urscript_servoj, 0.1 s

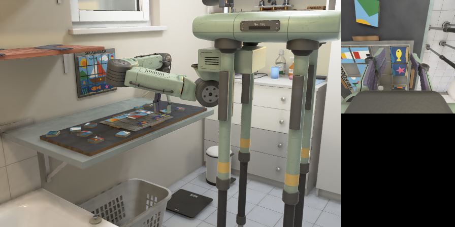R joints -35 102 80 128 -106 -90 6, 540 -191 65, 0 0 -100, -98 19 -1, 60. Torso joints 618. Base. Camera -276 1239 490, 46 -85 -26, -88 -47 -2
servoj([-0.6062, 1.7812, 1.3903, 2.2355, -1.8424, -1.5784, 0.1102])
rq_move(128)
set_torso([0.618])
set_base([0.000, 0.000, 0.0000])

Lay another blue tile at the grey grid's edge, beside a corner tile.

servoj([-0.5164, 1.7838, 1.3970, 2.1483, -1.8395, -1.5952, 0.1643])
